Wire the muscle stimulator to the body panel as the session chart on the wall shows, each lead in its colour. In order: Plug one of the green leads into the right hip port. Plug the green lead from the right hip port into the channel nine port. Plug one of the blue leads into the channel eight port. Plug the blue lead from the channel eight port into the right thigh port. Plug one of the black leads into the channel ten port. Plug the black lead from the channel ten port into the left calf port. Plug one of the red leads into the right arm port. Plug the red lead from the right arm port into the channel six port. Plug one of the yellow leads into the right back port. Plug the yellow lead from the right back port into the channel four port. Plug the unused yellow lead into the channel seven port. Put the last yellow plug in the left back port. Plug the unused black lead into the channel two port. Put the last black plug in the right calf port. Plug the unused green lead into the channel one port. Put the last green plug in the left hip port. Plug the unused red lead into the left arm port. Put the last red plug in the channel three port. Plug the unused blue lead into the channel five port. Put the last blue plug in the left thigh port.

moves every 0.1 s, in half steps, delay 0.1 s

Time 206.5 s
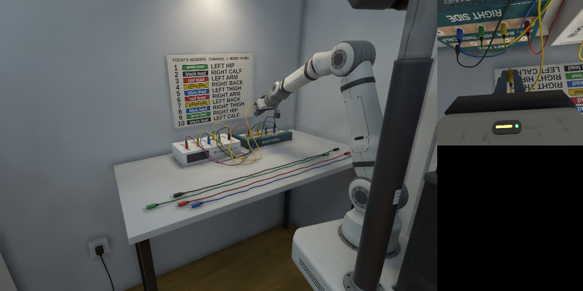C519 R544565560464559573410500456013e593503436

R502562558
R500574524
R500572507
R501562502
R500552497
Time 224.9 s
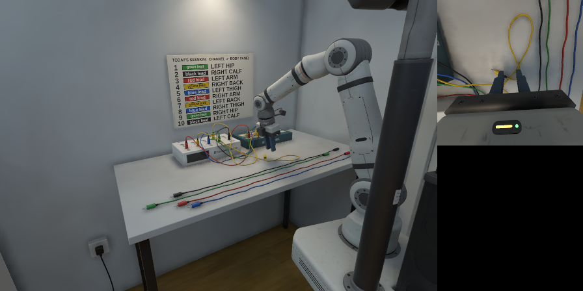C519 R552595499519598509545500411026e588499423

hold
R497500500505492496497
R495500496510484493500
R491500494515478489500
R492500496518474487500
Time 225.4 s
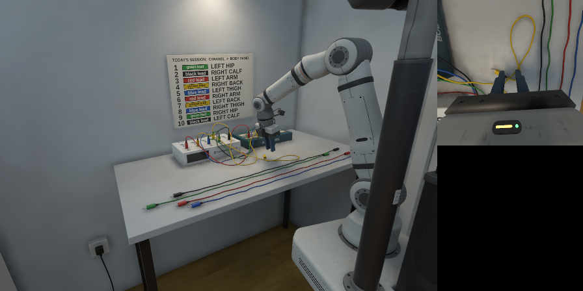C519 R552596498521596517553503415023e588498420

R492500496518470484500
R492500496518470484500
R492500496519470486500
R495500496521468485500
R495500496521468485500
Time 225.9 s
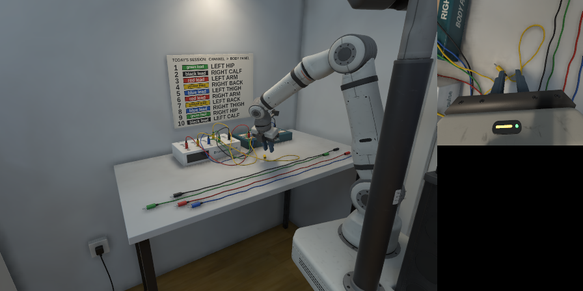C519 R550596497526588539574507433023e588497415

R492502496521468485500
R492502496519470486500
R492502496518468484500
R493502498520468483500
R493502498521470485500
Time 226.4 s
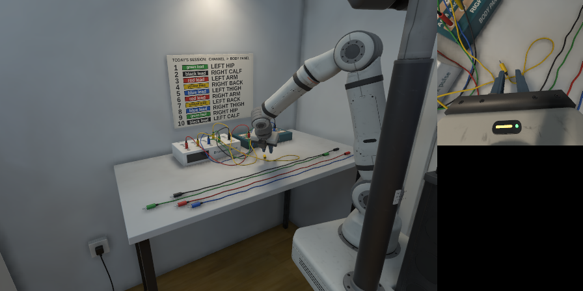C519 R548596496524576560590505458023e589496411

R495502496519472486500
R493502498518472487500
R489504495513478491500
R488506494508486494500
R491506494505494496500
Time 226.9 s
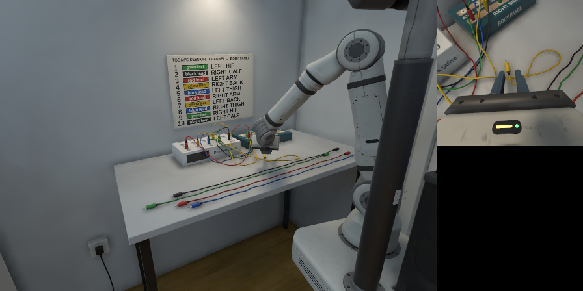C519 R545597495517565574597501477023e589496409

hold
hold
hold
R501506512500494500500
R502514523500488500500
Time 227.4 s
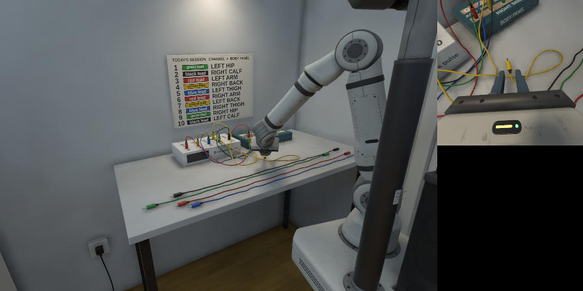C519 R545598495516564575598500479023e588496409

R504522532500482500500
R502524530500482500500
R503526528500486500500
R502526526500490500500
R501522519
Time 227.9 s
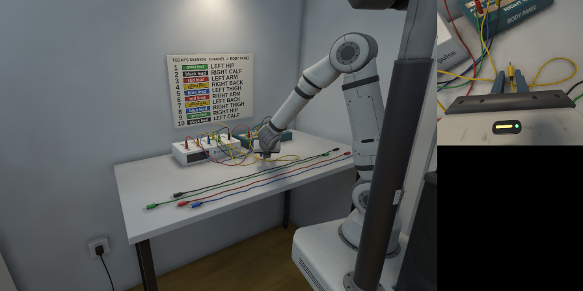C519 R546604503506564576600500492023e586497414

R502516513
R499508506
R500502503
R500502500500500500477
hold
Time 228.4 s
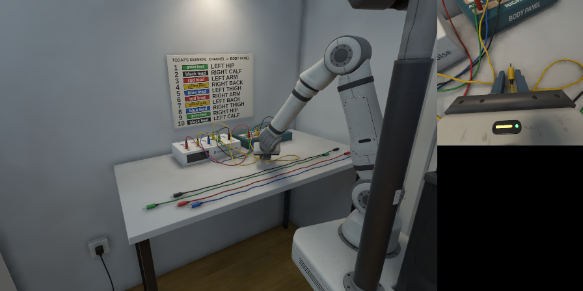C519 R546606505505564576600500493023e585498416

hold
hold
hold
hold
R502476493498502501500
R505452489499506506500
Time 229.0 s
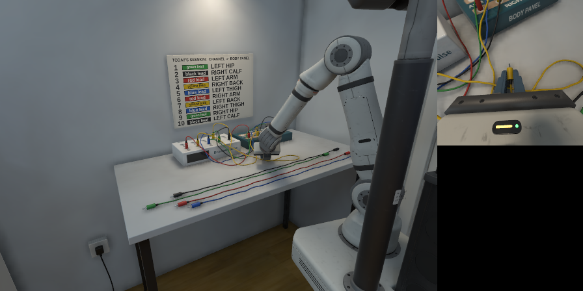C519 R546606504505564576600500493013e586497416

R507432490497514517500
R512434499495522524500
R513440508494528526500
R514448512496530528500
R513458515494528529500
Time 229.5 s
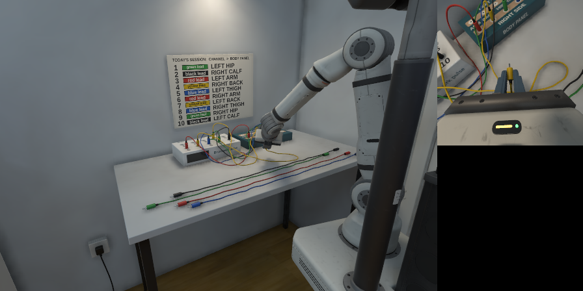C519 R548591504507568573596516476013e595494407

R515460517494528529500
R516460518494528529500
R515460521496528528500
R517462523496528528500
R516464525496528528500
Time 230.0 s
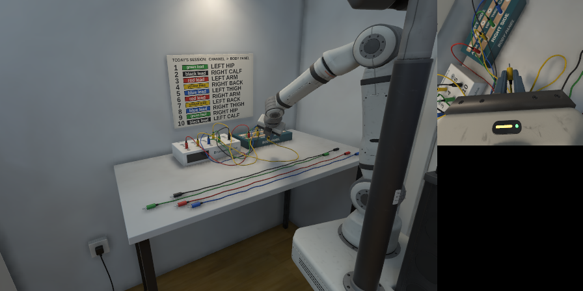C519 R552581508506573568580537453013e599494404

R512464531494528529500
R510464535494528529500
R506468538496528528500
R502472540496528528500
R497476544496528528500
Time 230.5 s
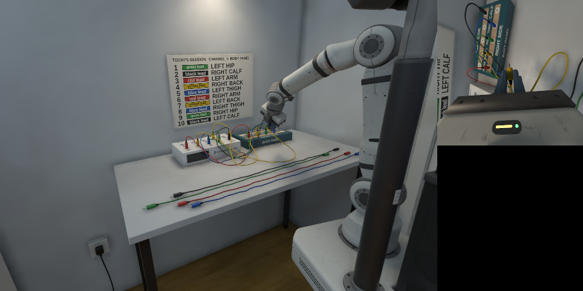C519 R554572517503577563555551434013e599494407

R494478546494528529500
R490482547495528531500
R490484547497528530500
R487486547496528528500
R484488546496528528500
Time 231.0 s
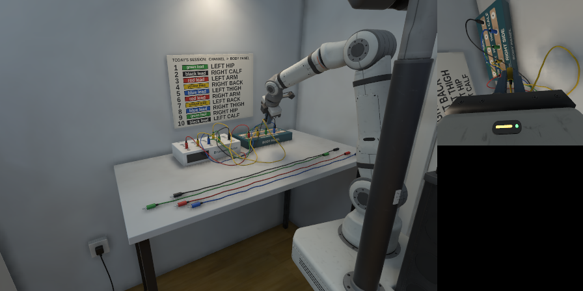C519 R552568528498580559523558422013e596496415

R484490546494528529500
R483492545494528529500
R483492545495528531500
R481494546497528530500
R483496545496528528500
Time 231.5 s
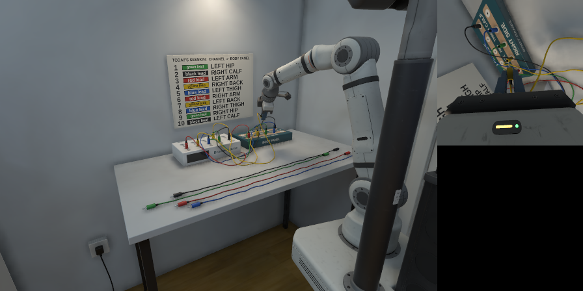C519 R548566540491582556488555417013e592499425

R483496545496528528500
R483496545495528531500
R485494543495528531500
R485494543494528529500
R485496543496526528500
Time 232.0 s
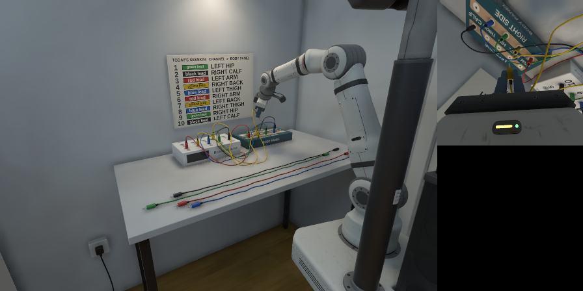C519 R544564551484582555455544422013e590503435

R485498543496526528500
R486498542497528530500
R486498542495528531500
R486502542494528529500
R488508541494528529500
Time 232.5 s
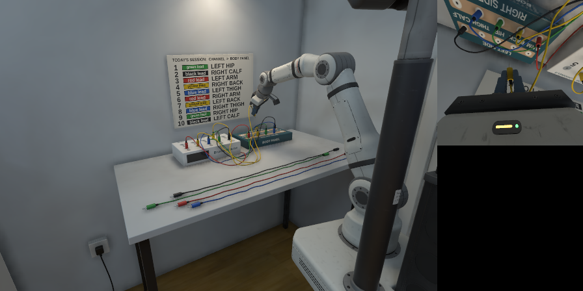C519 R540564563477580556427523436013e588508444

R488518538496528528500
R492536533497528530500
R496554525496526528500
R499574513495520521500
R501582504498512511500
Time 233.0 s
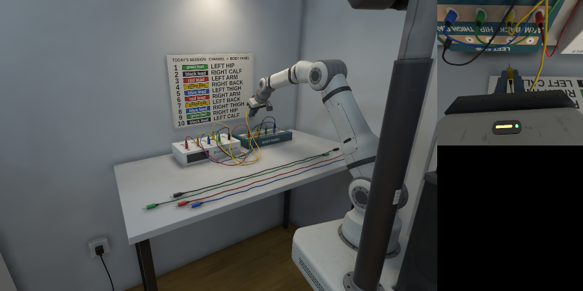C519 R538575570472576558411502454013e587513450

R500572500
R500550500
R500526497
R500514497
hold
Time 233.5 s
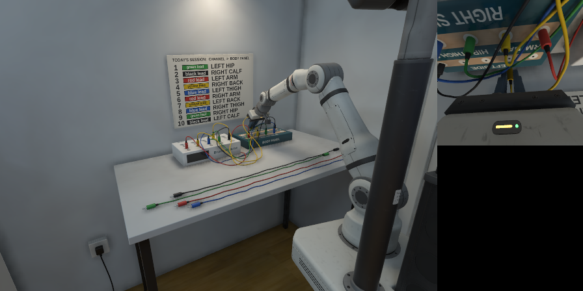C519 R538586570472576559410501456013e586514452

R500500500
hold
hold
R500506500
R500512500
R500514500
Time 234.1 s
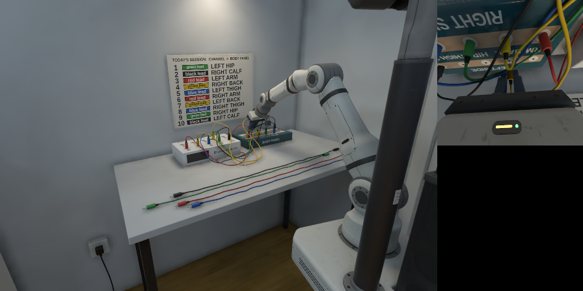C519 R538588570472576559410501456013e586515453

R500512500
R500510500
R500508500
R500506500498500501500
R500506500
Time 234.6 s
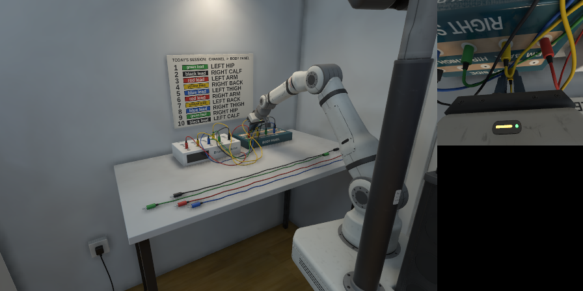C519 R538590570471575559410500456013e586515453

hold
hold
R500516500
R500526500
R500534500
R500534500
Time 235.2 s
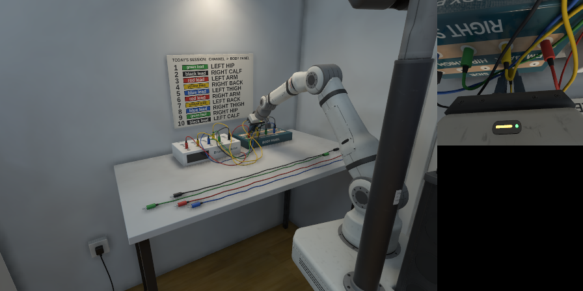C519 R538591570471575560410500456013e586515454

hold
hold
R500514500
R499506498
R499500498
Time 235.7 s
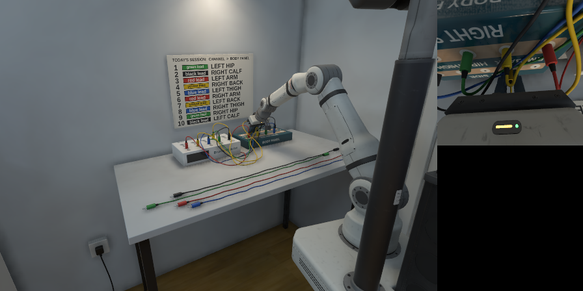C519 R538592570471575560410500456013e586516454

R499496498
hold
R499494498500500500500
hold
hold
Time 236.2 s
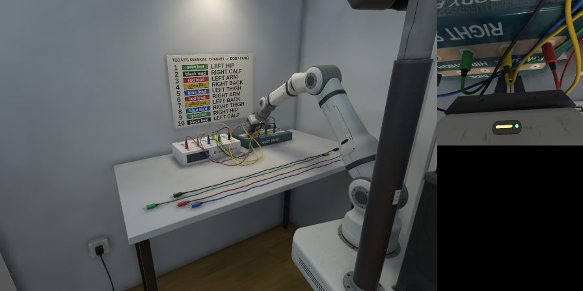C519 R538592570471576559410500456013e586516454

R500498500500500500500
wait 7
R500500500500500500510
hold
hold
hold
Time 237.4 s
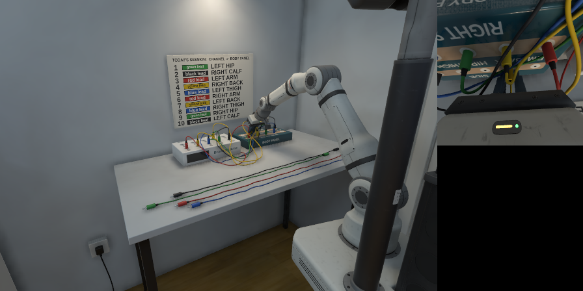C519 R538592571472576558410500456023e586516454

hold
hold
R507476485501500502500
R514450468
R525422447498502501500
R530418433494504502500
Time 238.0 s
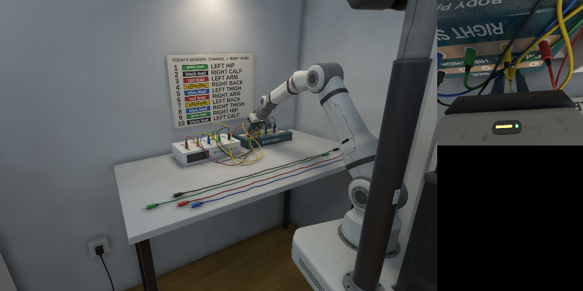C519 R540586567471575559410500456023e588511448

R527420418485510503500
R517430408478516507500
R498450405471520508500
R481472403468522511500
R465492404465524510500
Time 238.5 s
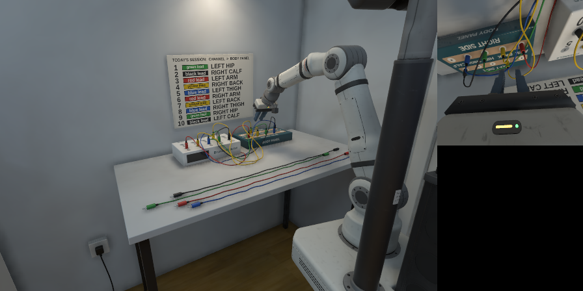C519 R543569543473584548405487470023e593501430

R453506408465524510500
R446516413465524510500
R443518415467524512500
R443520415467522512500
R443520415465522510500
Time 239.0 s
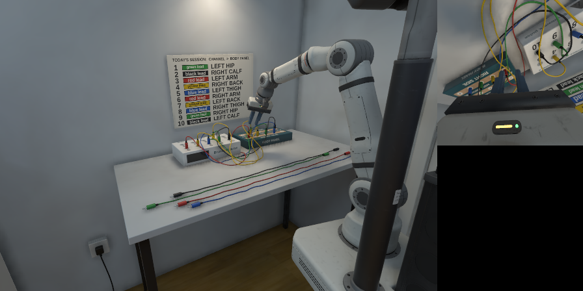C519 R532571523473591530404474493023e591499424

R443520415465522510500
R443520415467524512500
R443520415467524512500
R444520417467524512500
R444518417467522512500
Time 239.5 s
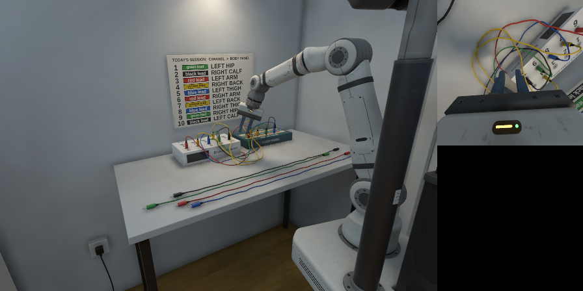C519 R516577499468594507409467524023e588499422

R446518416467522512500
R443518415467522512500
R444520417467524512500
R444520417467524512500
R446518416467524512500
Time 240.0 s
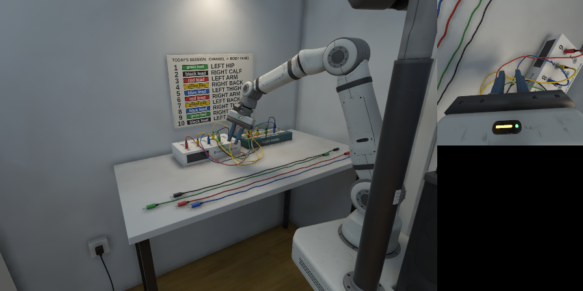C519 R502582478458590488420470551023e585498419

R444518417467522512500
R444518417468522511500
R443520415468524511500
R443518415467524512500
R444518417467524512500
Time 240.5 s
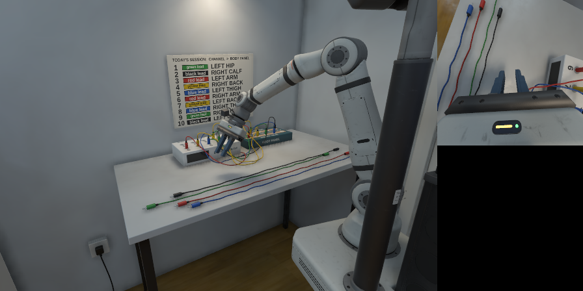C519 R490586459448582475433479572023e582499416

R445520418467522512500
R440522415469522512500
R435524414471522511500
R430530417474518509500
R429532426480514507500
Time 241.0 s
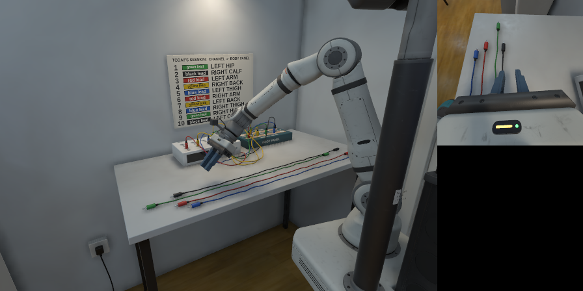C519 R475592437435568466450495587023e576500414

R440530445
R455522466
R475512486
R488506494
hold
